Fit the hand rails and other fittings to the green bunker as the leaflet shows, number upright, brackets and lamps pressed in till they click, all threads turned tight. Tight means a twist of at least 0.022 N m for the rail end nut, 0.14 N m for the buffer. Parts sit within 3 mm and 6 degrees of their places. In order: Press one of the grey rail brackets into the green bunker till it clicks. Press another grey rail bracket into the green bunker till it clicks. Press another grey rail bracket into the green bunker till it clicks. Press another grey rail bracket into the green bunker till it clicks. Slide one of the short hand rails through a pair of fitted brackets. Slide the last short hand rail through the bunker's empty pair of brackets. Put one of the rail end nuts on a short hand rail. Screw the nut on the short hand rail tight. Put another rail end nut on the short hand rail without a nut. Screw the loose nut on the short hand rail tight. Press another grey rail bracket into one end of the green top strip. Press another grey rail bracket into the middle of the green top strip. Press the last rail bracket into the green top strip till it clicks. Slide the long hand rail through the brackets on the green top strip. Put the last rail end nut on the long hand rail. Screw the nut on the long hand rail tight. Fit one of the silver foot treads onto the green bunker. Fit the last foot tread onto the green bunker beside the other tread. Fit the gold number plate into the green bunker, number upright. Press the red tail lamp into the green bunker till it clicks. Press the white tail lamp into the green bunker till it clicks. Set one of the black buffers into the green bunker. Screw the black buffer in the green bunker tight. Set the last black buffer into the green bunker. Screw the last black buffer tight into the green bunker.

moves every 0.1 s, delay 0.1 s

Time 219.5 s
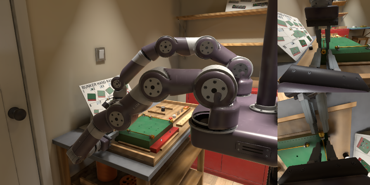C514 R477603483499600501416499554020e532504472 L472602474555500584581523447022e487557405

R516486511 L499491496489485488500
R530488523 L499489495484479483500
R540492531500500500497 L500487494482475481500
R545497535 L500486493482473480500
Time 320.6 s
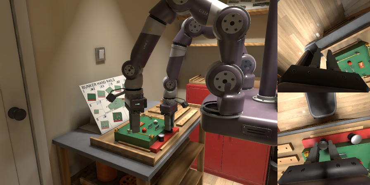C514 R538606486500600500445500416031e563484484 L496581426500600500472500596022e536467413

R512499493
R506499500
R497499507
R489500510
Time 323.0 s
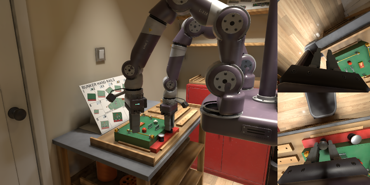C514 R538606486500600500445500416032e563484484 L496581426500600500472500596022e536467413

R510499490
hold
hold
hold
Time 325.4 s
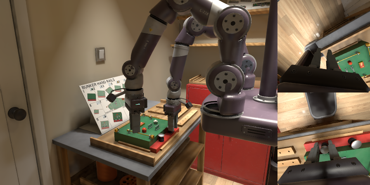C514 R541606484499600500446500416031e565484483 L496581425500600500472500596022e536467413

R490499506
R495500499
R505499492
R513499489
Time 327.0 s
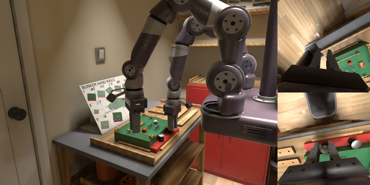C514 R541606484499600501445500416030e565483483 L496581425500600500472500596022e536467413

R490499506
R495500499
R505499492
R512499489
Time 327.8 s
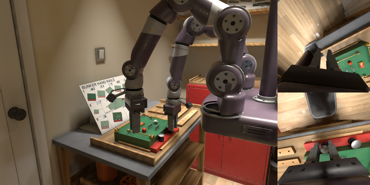C514 R541606484499600500445500416031e565483483 L496581425500600500472500596022e536467413

R490500506
R496500499
R505499492
R512499489
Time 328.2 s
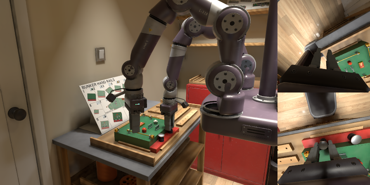C514 R538606486500600500445500416032e563484484 L496581426500600500472500596022e536467413

R510499490
hold
hold
hold
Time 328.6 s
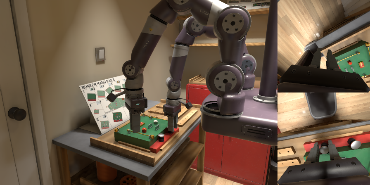C514 R541606483500600501445500416031e564484482 L496581426500600500472500596022e536467413

R501499501
R502499504
R496499508
R490499510
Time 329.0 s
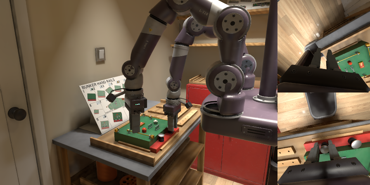C514 R541606484500600500445500416031e564484483 L496581425500600500472500596022e536467413

R490499506
R495499499
R505499492
R513499489
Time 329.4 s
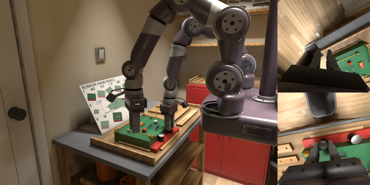C514 R537606486500600500445500416031e563484484 L496581426500600500472500596022e536467413

R512499493
R506499500
R497499507
R489500511
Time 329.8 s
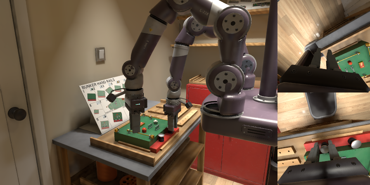C514 R541606484499600500445500416031e565483483 L496581425500600500472500596022e536467413

R490500506
R496500499
R505499492
R512499489
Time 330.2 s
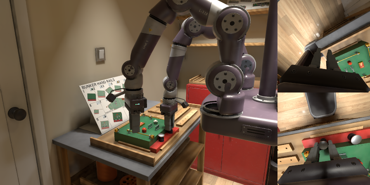C514 R537606486500600500445500416031e563484484 L496581426500600500472500596022e536467413

R512499493
R506499500
R497499507
R489499511
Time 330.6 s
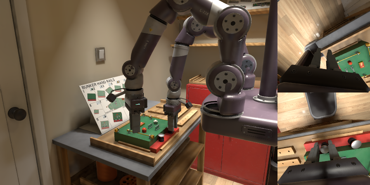C514 R541606484499600501445500416031e565483483 L496581425500600500472500596022e536467413

R490500506
R495500499
R505499492
R512499489
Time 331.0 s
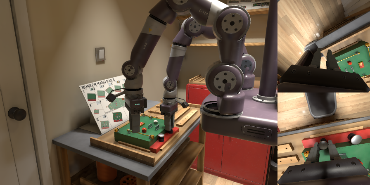C514 R538607486500600500445500416032e563484484 L496581426500600500472500596022e536467413

R510499490
hold
hold
hold
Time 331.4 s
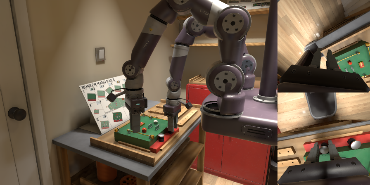C514 R541607483500600501445500416032e564484482 L496581426500600500472500596022e536467413

R501499501
R502499504
R496499508
R489499510
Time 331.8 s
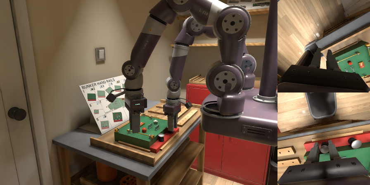C514 R541606484500600500445500416031e564484483 L496581425500600500472500596022e536467413

R490499506
R495499499
R505499492
R513499489
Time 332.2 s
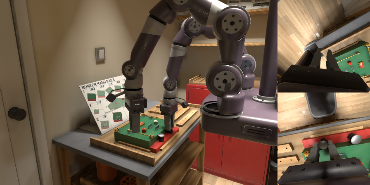C514 R538606486500600500445500416031e563484484 L496581426500600500472500596022e536467413

R512499493
R506499500
R497499507
R489500511
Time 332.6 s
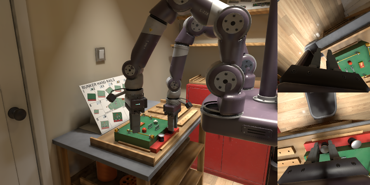C514 R541606484499600500445500416031e564483483 L496581425500600500472500596022e536467413

R490500506
R495500499
R505499492
R512499489
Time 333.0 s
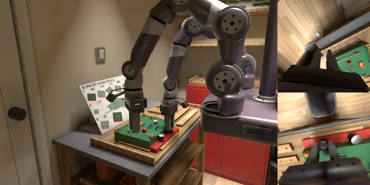C514 R537607486500600500445500416031e563484484 L496581426500600500472500596022e536467413

R512499493
R506499500
R497499507
R489499511
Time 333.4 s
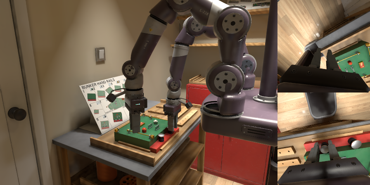C514 R541606484499600500445500416031e564483483 L496581425500600500472500596022e536467413

R490499506
R495500499
R505500492
R512499489
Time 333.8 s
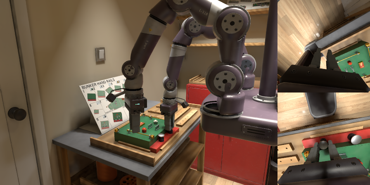C514 R538606486500600500445500416032e563484484 L496581426500600500472500596022e536467413

R514499492
R508499499 L501499498
R497499507
R488500511
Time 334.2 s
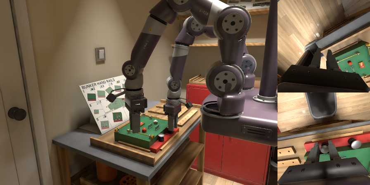C514 R541606484499600501446500416031e565483483 L496581425500600500472500596022e536467413

R489500507
R495500499
R505499492
R513499489
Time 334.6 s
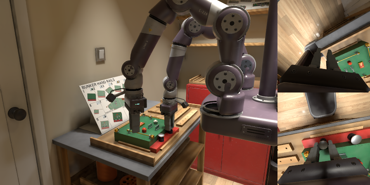C514 R538606486500600500445500416031e563484484 L496581426500600500472500596022e536467413

R513499493
R508499500
R497499507
R489499511
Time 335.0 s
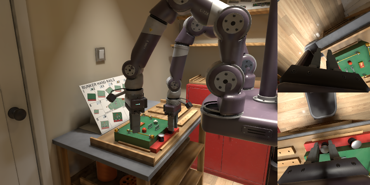C514 R541606484499600500446500416031e564483483 L496581425500600500472500596022e536467413

R489500507
R494500499
R505499492
R512499489500499501500
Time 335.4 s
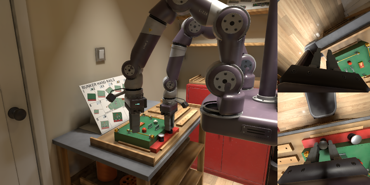C514 R538606486500600500445500416032e563484484 L496581426500600500472500596022e536467413

R509499494500492501500
R501499502500486500469
R497499504500490500500
hold
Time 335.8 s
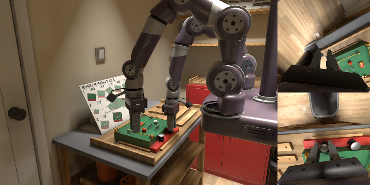C514 R540606485500600501456500410029e564484484 L496581425500600500472500596022e536467413

hold
R498499501500500501500
R498499501500507501500
R497499501500515501500
R498499500500519501500
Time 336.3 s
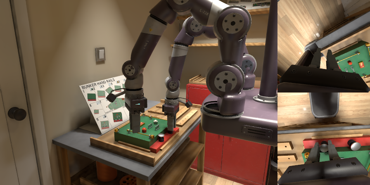C514 R540606485500600500454500411029e564484484 L496581425500600500472500596022e536467413

R499499500500518501500
R500499500500511501500
R500499500500505500500
hold
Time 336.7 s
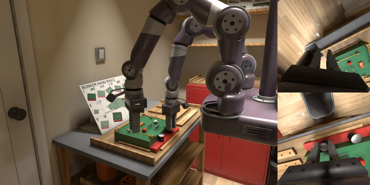C514 R539606485499600500436500423029e564484484 L496581426500600500472500596022e536467413

hold
R501499500500502501510
hold
hold
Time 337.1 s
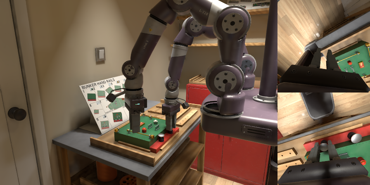C514 R539606485499600500435500424033e564484484 L496581426500600500472500596022e536467413

hold
R501498500
R501491500
R503482502
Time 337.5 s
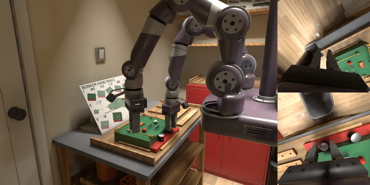C514 R539606485499600500434499425038e564484484 L496581426500600500472500596022e536467413

R513475515
R524471528
R529470535
R531470536
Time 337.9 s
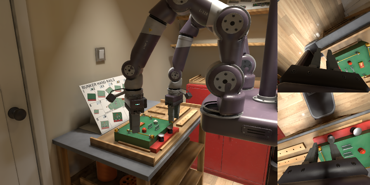C514 R545595493498600500434499425038e572475488 L496581425500600500472500596022e536467413

R530470536
R529471535
R527474532
R523478527
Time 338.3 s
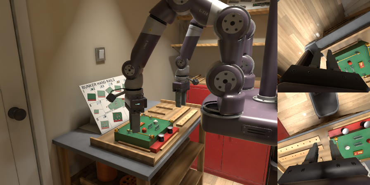C514 R557582509498600500434498425038e587465495 L496581426500600500472500596022e536467413

R516485519
R510491511
R505495505
hold
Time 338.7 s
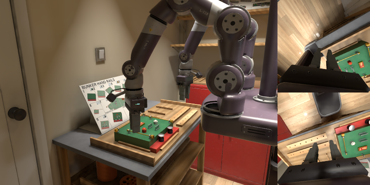C514 R563576516498600500434499425038e595461496 L496581426500600500472500596022e536467413

hold
hold
hold
hold
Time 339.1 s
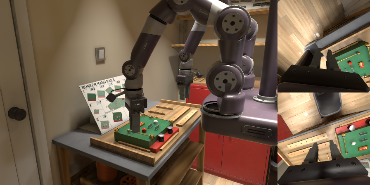C514 R563576516499600501434500425038e595461496 L496581426500600500472500596022e536467413

hold
hold
hold
hold
